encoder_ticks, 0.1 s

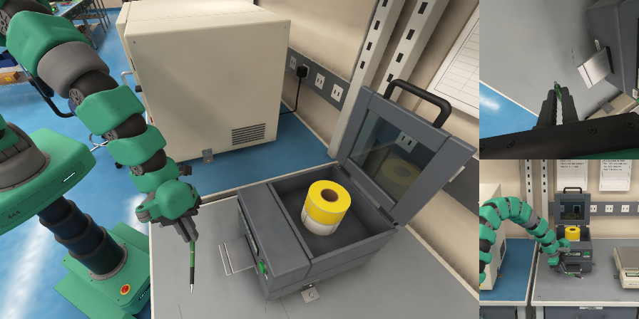R joints -2 12 -11 25 9 8 76, 650 66 110, 38 -12 -92, 85 43 29, 10. Torso joints 353. Camera 874 -104 593, -34 65 -68, 89 45 -1
2021,2185,1925,2327,2154,2141,2914,10,353

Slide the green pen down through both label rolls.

2018,2179,1972,2313,2169,2166,2908,0,353
